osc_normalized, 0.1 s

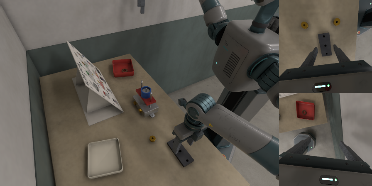R 521 -500 347, 0 0 -100, 0 -100 0, 128. L 463 354 60, 0 0 -100, -94 -34 0, 70. Base. Camera 705 638 694, -12 -70 -71, -99 15 2

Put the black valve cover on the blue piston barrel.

[0.000, 0.000, 0.000, 0.000, 0.000, 0.000, -1.00, 0.001, -0.002, -0.040, 0.000, 0.000, 0.000, -0.10, 0.000, 0.000, 0.000]
